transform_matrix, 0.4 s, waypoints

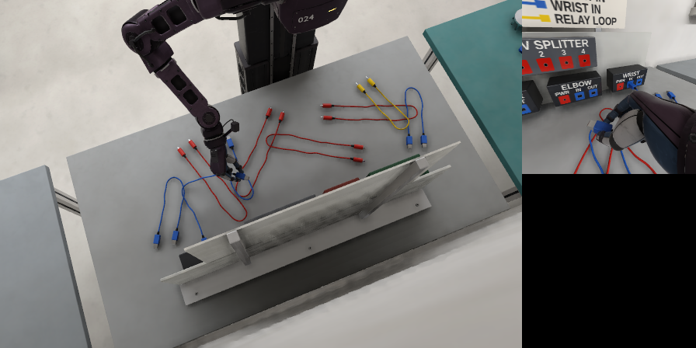R 282 -279 935, 42 48 -77, 75 -66 -1, 5, tips 14 26 105, 14 50 106, 5 38 53, -9 36 47, -18 35 43. Base. Camera 640 -324 2058, -29 9 -95, 36 93 -2
matrix: 0.516 0.748 0.418 0.282 0.571 -0.664 0.483 -0.279 0.638 -0.010 -0.770 0.935; gripper: 0.005; thumb: 0.014 0.026 0.105; index: 0.014 0.050 0.106; middle: 0.005 0.038 0.053; ring: -0.009 0.036 0.047; little: -0.018 0.035 0.043
base: 0.000 0.000 0.000

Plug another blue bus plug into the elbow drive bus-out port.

matrix: 0.755 0.242 0.610 0.350 0.182 -0.970 0.159 -0.291 0.630 -0.009 -0.776 0.922; gripper: 0.000; thumb: 0.016 0.046 0.098; index: 0.016 0.031 0.098; middle: 0.005 0.038 0.052; ring: -0.009 0.036 0.046; little: -0.018 0.034 0.044
